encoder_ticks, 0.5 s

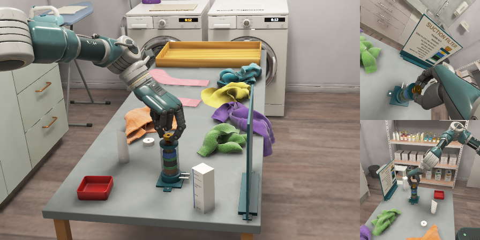R joints 120 28 -124 99 75 -70 99, 609 -100 134, -1 0 -100, 90 -45 0, 17, tips 16 31 124, 24 64 125, 6 63 125, -10 41 57, -21 40 52. Torso joints 499. Base. Camera 655 -1122 629, -1 91 -41, 100 -1 -5
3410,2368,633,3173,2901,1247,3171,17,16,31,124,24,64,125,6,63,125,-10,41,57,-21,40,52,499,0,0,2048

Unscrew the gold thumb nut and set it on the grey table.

3372,2524,675,3165,3050,1558,2423,3,16,45,119,22,57,123,6,56,122,-10,43,56,-21,41,51,499,0,0,2048
